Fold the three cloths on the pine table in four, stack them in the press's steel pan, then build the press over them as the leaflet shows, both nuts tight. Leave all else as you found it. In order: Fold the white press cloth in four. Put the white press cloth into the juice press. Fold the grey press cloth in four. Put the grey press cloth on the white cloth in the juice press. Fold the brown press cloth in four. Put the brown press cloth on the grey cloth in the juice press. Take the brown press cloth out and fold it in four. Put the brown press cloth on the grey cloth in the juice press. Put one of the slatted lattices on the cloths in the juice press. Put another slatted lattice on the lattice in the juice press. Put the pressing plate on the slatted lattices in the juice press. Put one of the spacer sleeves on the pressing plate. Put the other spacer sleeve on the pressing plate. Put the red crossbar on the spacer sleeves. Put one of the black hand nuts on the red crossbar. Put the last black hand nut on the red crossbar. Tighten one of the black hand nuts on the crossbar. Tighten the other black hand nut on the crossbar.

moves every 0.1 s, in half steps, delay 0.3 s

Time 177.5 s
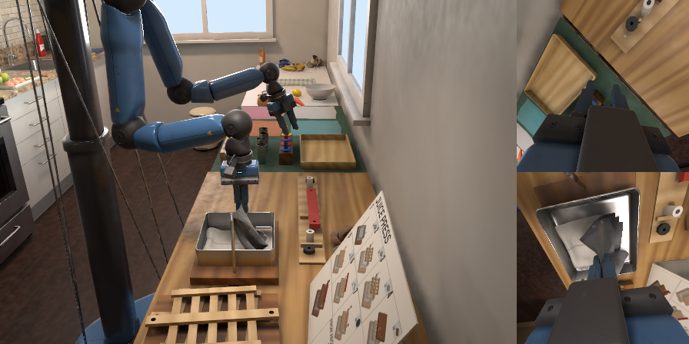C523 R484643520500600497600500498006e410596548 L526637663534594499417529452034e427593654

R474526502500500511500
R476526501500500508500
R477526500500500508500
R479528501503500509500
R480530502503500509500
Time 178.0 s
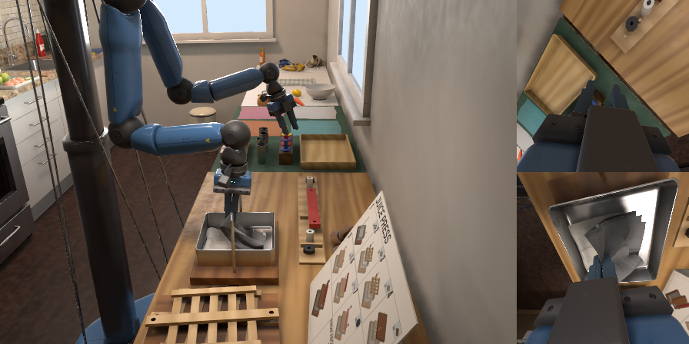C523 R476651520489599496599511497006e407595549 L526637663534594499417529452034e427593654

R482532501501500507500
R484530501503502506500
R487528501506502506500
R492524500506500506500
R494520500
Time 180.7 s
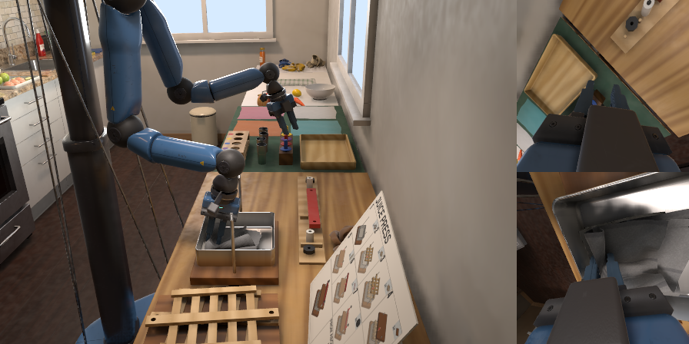C523 R464666520475597501597525498017e406595550 L526637663534594499417529452034e427593654

R500482500
R503464500500500497500
R511458500499504493500
R516458502499508493497
R521464502499516490500
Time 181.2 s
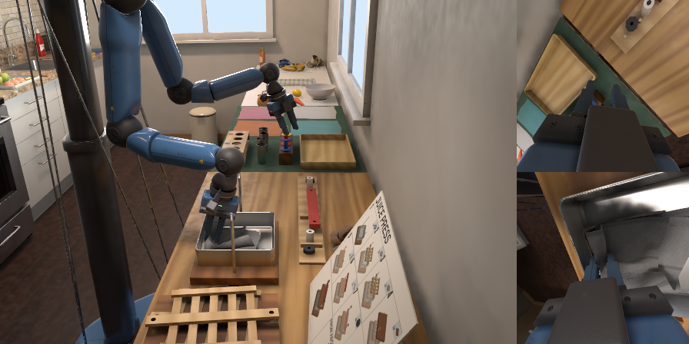C523 R463663520475597501597525498017e405595550 L526637663534594499417529452034e427593654

R530470502496524487495
R537474503495528489500
R538478505496528487500
R535484505496526487500
R535490505497528489497
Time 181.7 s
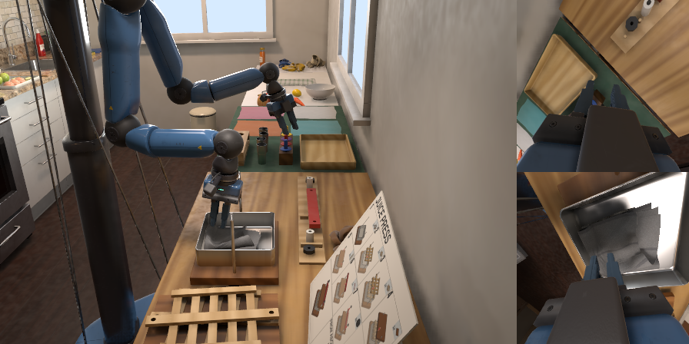C523 R470653521484599501597516482014e404595551 L526637663534594499417529452034e427593654

R532496505497528491500
R528500506499530496500
R525500506499530496500
R525500506499530496500
R524500505500530497500
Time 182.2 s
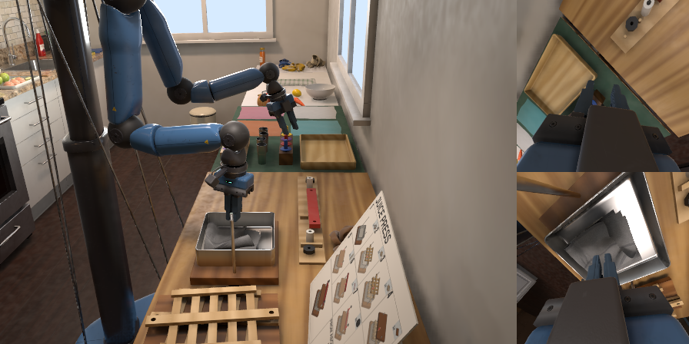C523 R479650522494600500590506457009e407595549 L526636663534594499417529452034e427593654

R524498505500530497497
R523498506499530496500
R523500506499530496491
R520500506500526497500
R515500505499522499500
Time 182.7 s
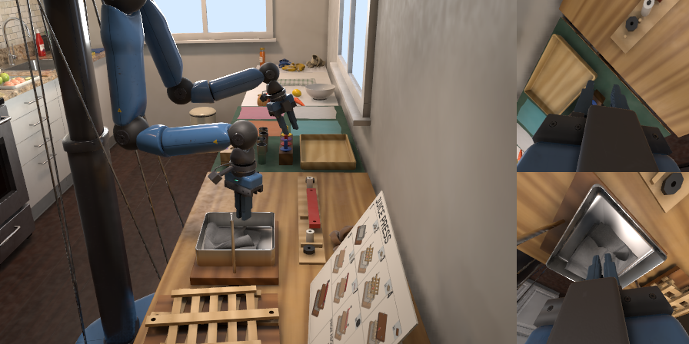C523 R487650524498600501571502430008e412596547 L526637663534594499417529452034e427593654

R511500503499518499500
R508500503500514497500
hold
hold
hold
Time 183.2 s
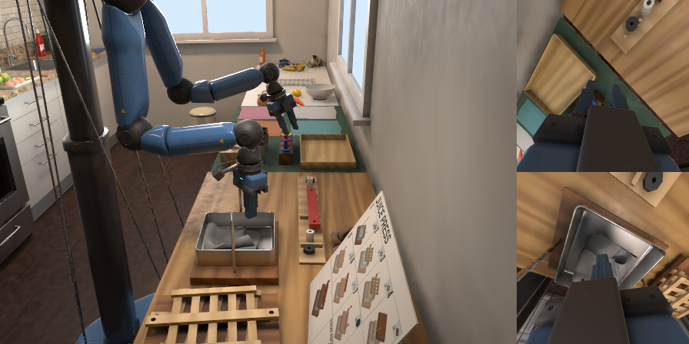C523 R491650525500600500556500417000e414596546 L526637663534594499417529452034e427593654

R491504503499506501500
R483510505500514503500
R476516507500520503500
R470522507500524503500
R464524509499528504500
